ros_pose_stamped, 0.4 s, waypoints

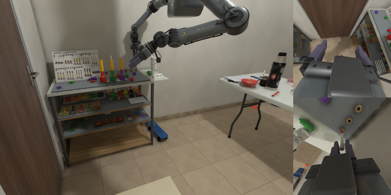R 343 -608 1012, 0 0 -100, 91 -41 0, 22. L 357 320 1124, 78 0 -62, 0 -100 0, 94. Base. Camera 326 1249 1326, -5 -91 -41, -100 6 0
right_pose: {position: {x: 0.3432, y: -0.6077, z: 1.0121}, orientation: {x: -0.841, y: -0.542, z: 0.001, w: 0.002}}
right_gripper: {position: 0.0220}
left_pose: {position: {x: 0.3569, y: 0.3203, z: 1.1235}, orientation: {x: -0.901, y: -0.001, z: -0.435, w: 0.000}}
left_gripper: {position: 0.0940}
base: {forward: 0.0000, left: 0.0000, turn_left: 0.000}

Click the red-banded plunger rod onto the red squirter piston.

right_pose: {position: {x: 0.3431, y: -0.6087, z: 1.0120}, orientation: {x: -0.841, y: -0.542, z: 0.001, w: 0.001}}
right_gripper: {position: 0.0004}
left_pose: {position: {x: 0.3569, y: 0.3203, z: 1.1234}, orientation: {x: -0.901, y: 0.000, z: -0.435, w: 0.000}}
base: {forward: 0.0000, left: -0.0001, turn_left: 0.000}
